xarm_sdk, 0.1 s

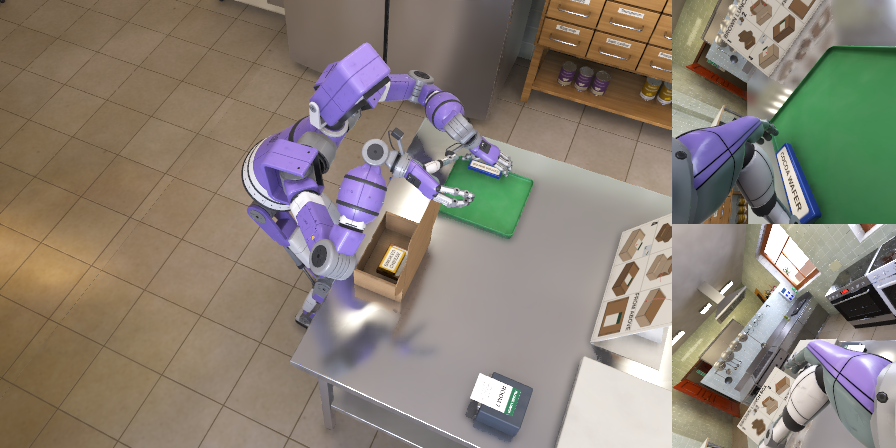R 514 -148 481, 76 62 -16, 61 -78 -14, 96, tips 15 -12 123, 21 106 124, 4 106 125, -13 107 122. L 511 286 37, 1 30 -95, -100 2 0, 96, tips 15 29 113, 21 -122 114, 4 -123 115, -13 -123 111. Base. Camera 689 -1179 1753, -26 50 -82, 91 42 -3
right.set_servo_cartesian([513.8, -148.3, 480.7, -138.4, -77.5, -3.1])
right.set_gripper_position(850)
right.move_thumb(15.0, -12.0, 123.1)
right.move_index(21.1, 105.6, 124.2)
right.move_middle(4.0, 106.3, 125.3)
right.move_ring(-12.5, 106.7, 121.6)
left.set_servo_cartesian([510.7, 285.7, 37.2, -180.0, 17.7, -91.2])
left.set_gripper_position(850)
left.move_thumb(15.0, 29.0, 113.0)
left.move_index(21.2, -122.1, 113.7)
left.move_middle(3.8, -122.6, 114.7)
left.move_ring(-12.7, -122.7, 111.4)
base.move(0.0, 0.0, 0.0)

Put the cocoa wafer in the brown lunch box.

right.set_servo_cartesian([513.9, -148.4, 480.7, -138.4, -77.5, -3.1])
left.set_servo_cartesian([510.8, 284.3, 21.2, -180.1, 17.8, -91.6])
left.move_thumb(15.3, 29.1, 113.0)
left.move_middle(3.8, -122.8, 114.7)
left.move_ring(-12.6, -123.0, 110.8)
base.move(0.0, 0.1, 0.0)
